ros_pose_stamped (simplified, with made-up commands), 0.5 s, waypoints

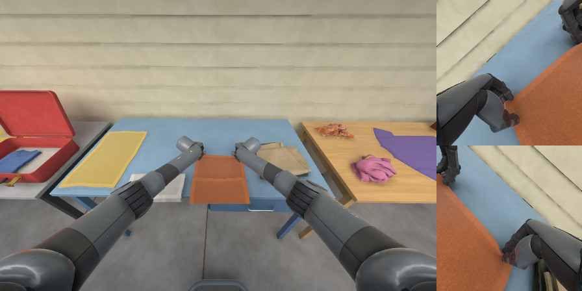R 755 -128 839, 5 1 -100, 99 16 5, 0, tips 16 37 124, 24 50 125, 6 50 125, -13 48 121. L 754 117 845, 4 -2 -100, -98 19 -5, 33, tips 17 -22 124, 26 -71 125, 6 -73 125, -14 -68 121. Base. Head 0 43. Camera 131 0 1509, 73 0 -68, 0 -100 0
right_pose: {position: {x: 0.7550, y: -0.1277, z: 0.8392}, orientation: {x: 0.648, y: 0.762, z: 0.019, w: 0.016}}
right_gripper: {position: 0.0000}
right_thumb: {thumb_x: 0.0162, thumb_y: 0.0367, thumb_z: 0.1243}
right_index: {index_x: 0.0237, index_y: 0.0500, index_z: 0.1248}
right_middle: {middle_x: 0.0056, middle_y: 0.0503, middle_z: 0.1252}
right_ring: {ring_x: -0.0126, ring_y: 0.0478, ring_z: 0.1205}
left_pose: {position: {x: 0.7542, y: 0.1167, z: 0.8452}, orientation: {x: -0.636, y: 0.772, z: -0.022, w: 0.010}}
left_gripper: {position: 0.0330}
left_thumb: {thumb_x: 0.0172, thumb_y: -0.0223, thumb_z: 0.1239}
left_index: {index_x: 0.0257, index_y: -0.0706, index_z: 0.1247}
left_middle: {middle_x: 0.0056, middle_y: -0.0730, middle_z: 0.1247}
left_ring: {ring_x: -0.0145, ring_y: -0.0684, ring_z: 0.1213}
base: {forward: 0.0000, left: 0.0000, turn_left: 0.000}
head: {pan: 0.000, tilt: 0.750}

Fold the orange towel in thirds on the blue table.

right_pose: {position: {x: 0.7543, y: -0.1292, z: 0.8331}, orientation: {x: 0.648, y: 0.761, z: 0.016, w: 0.015}}
right_thumb: {thumb_x: 0.0207, thumb_y: 0.0686, thumb_z: 0.1099}
right_index: {index_x: 0.0217, index_y: 0.0312, index_z: 0.1158}
right_middle: {middle_x: 0.0056, middle_y: 0.0401, middle_z: 0.1199}
right_ring: {ring_x: -0.0131, ring_y: 0.0476, ring_z: 0.1204}
left_pose: {position: {x: 0.7633, y: 0.1150, z: 0.8432}, orientation: {x: -0.635, y: 0.772, z: -0.011, w: 0.002}}
left_gripper: {position: 0.0350}
left_thumb: {thumb_x: 0.0173, thumb_y: -0.0208, thumb_z: 0.1238}
left_index: {index_x: 0.0258, index_y: -0.0727, index_z: 0.1250}
left_middle: {middle_x: 0.0056, middle_y: -0.0729, middle_z: 0.1245}
left_ring: {ring_x: -0.0144, ring_y: -0.0719, ring_z: 0.1214}
